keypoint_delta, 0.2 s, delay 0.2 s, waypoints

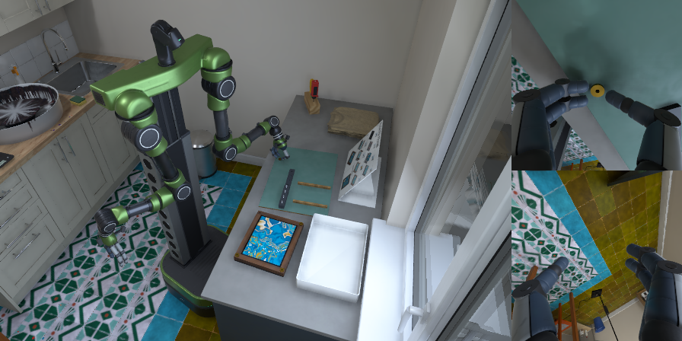R -663 1366 948, 17 94 -30, 75 -32 -58, 84, tips 0 -51 146, 12 50 147, -12 50 147. L 95 1426 1675, 0 100 0, 70 0 -71, 21, tips 0 20 129, 12 -19 131, -12 -18 131. Base. Camera 1443, -2 67 74, 100 3 0

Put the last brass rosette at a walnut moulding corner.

R500500499497502503504499498t500500500i500500500m500500500 L499505500498499502505499497t500498500i500502500m500502500 B500500500
